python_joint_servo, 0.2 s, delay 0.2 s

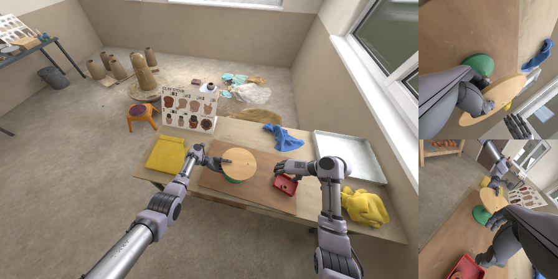R joints 24 25 88 61 -99 -65, 517 -333 953, 0 0 -100, 27 96 0, 63, tips 15 8 124, 24 85 126, 5 86 126, -14 85 122, -36 85 110. L joints 39 -9 36 63 -75 74, 580 -62 907, -1 -97 25, -11 25 96, 16, tips 15 -37 123, 22 -68 125, 5 -67 124, -12 -64 121, -36 -84 110. Torso joints 542. Base. Camera 230 10 1643, 55 8 -83, 14 -99 0
right.servo_j([0.415, 0.440, 1.539, 1.062, -1.727, -1.139])
right.gripper.move(0.063)
right.move_thumb(0.015, 0.008, 0.124)
right.move_index(0.024, 0.085, 0.126)
right.move_middle(0.005, 0.086, 0.126)
right.move_ring(-0.014, 0.085, 0.122)
right.move_little(-0.036, 0.085, 0.110)
left.servo_j([0.683, -0.155, 0.634, 1.101, -1.306, 1.293])
left.gripper.move(0.016)
left.move_thumb(0.015, -0.037, 0.123)
left.move_index(0.022, -0.068, 0.125)
left.move_middle(0.005, -0.067, 0.124)
left.move_ring(-0.012, -0.064, 0.121)
left.move_little(-0.036, -0.084, 0.110)
torso.move(0.542)
base.move(0.000, 0.000, 0.000)

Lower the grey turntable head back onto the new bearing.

right.servo_j([0.417, 0.440, 1.536, 1.061, -1.727, -1.140])
right.move_ring(-0.014, 0.086, 0.122)
left.servo_j([0.804, -0.144, 0.368, 1.173, -1.248, 1.150])
left.gripper.move(0.000)
left.move_thumb(0.020, -0.077, 0.100)
left.move_index(0.020, -0.041, 0.114)
left.move_middle(0.005, -0.053, 0.118)
left.move_ring(-0.011, -0.056, 0.118)
left.move_little(-0.037, -0.084, 0.110)
